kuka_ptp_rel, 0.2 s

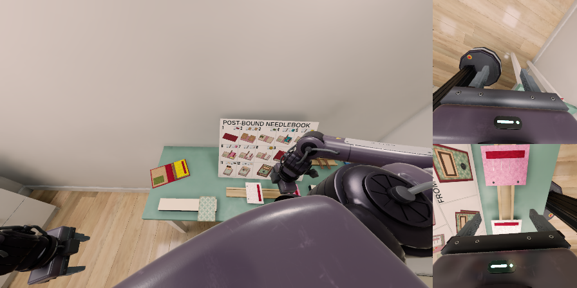R joints 89 112 -122 134 -64 -22 44, 207 -381 875, 0 1 -100, -89 46 0, 108. L joints 107 81 -127 126 -72 -9 34, 330 329 920, 0 0 -100, 99 -15 0, 70. Torso joints 784. Base. Head -29 52. Camera 119 -37 1488, 54 -30 -79, -48 -88 0

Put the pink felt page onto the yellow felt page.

R: PTP_REL {A1 -3.59, A2 8.12, A3 3.48, A4 -2.82, A5 1.91, A6 3.21, A7 -9.01}
L: PTP_REL {A1 0.23, A2 -0.01, A3 0.32, A4 0.07, A5 -0.49, A6 0.35, A7 0.17}
SET_torso({t1 -2.7})
